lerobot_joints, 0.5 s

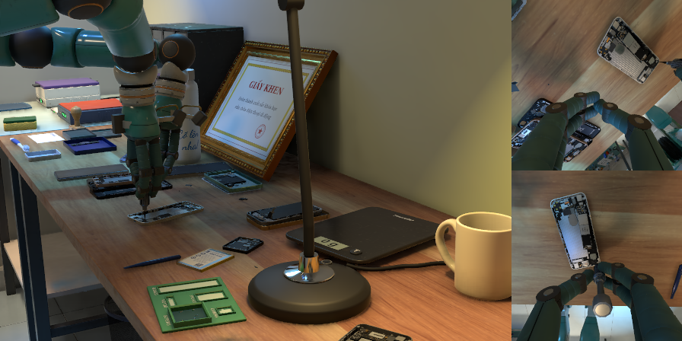R joints 124 55 -103 100 102 -67 152, 514 -118 67, 0 0 -100, 8 -100 0, 5, tips 0 -11 145, 12 10 146, -12 11 146. L joints 107 27 -70 46 -81 95 -95, 581 20 57, -28 -12 -95, -70 -65 29, 0, tips 0 4 144, 12 -4 146, -12 -5 146. Torso joints 384. Base. Camera 172 -1256 391, 43 87 -25, 90 -45 -2
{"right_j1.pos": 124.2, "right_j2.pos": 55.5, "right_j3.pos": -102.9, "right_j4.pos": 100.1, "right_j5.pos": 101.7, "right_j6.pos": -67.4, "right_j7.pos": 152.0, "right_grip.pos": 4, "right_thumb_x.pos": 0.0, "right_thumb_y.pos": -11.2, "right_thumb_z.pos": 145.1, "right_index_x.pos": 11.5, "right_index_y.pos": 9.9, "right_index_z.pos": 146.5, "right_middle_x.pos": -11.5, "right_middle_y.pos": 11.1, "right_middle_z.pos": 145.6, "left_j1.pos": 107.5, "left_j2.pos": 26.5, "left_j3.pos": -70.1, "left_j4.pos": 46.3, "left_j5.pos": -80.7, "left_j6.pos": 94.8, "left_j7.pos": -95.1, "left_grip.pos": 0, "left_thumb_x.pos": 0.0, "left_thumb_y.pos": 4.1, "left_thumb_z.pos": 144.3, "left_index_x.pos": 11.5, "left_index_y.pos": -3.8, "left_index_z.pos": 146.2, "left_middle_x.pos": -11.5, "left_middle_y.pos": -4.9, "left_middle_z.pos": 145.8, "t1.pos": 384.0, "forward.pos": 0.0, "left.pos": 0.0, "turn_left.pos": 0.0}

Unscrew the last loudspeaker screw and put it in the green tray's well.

{"right_j1.pos": 123.8, "right_j2.pos": 55.3, "right_j3.pos": -103.0, "right_j4.pos": 99.9, "right_j5.pos": 101.4, "right_j6.pos": -67.1, "right_j7.pos": 152.0, "right_grip.pos": 0, "right_thumb_x.pos": 0.0, "right_thumb_y.pos": 5.9, "right_thumb_z.pos": 136.9, "right_index_x.pos": 11.5, "right_index_y.pos": -2.1, "right_index_z.pos": 141.0, "right_middle_x.pos": -11.5, "right_middle_y.pos": -2.9, "right_middle_z.pos": 139.6, "left_j1.pos": 107.5, "left_j2.pos": 26.5, "left_j3.pos": -70.1, "left_j4.pos": 46.1, "left_j5.pos": -80.7, "left_j6.pos": 94.8, "left_j7.pos": -95.1, "left_grip.pos": 0, "left_thumb_x.pos": 0.0, "left_thumb_y.pos": 2.5, "left_thumb_z.pos": 144.4, "left_index_x.pos": 11.5, "left_index_y.pos": -1.6, "left_index_z.pos": 146.0, "left_middle_x.pos": -11.5, "left_middle_y.pos": -4.1, "left_middle_z.pos": 145.5, "t1.pos": 384.0, "forward.pos": 0.2, "left.pos": 0.0, "turn_left.pos": 0.0}
